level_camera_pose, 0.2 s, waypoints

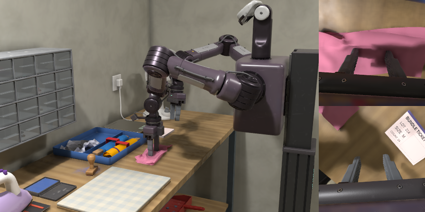R 70 480 1705, -7 98 -16, -41 12 90, 43. L -30 571 1498, 0 100 0, 38 0 92, 52. Base. Camera 1405, 0 24 97, 100 1 0
R517620676493598484459512590043 L492643624500600500538500592052 B500500500

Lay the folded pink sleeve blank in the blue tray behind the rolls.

L492643624500600500538500592045
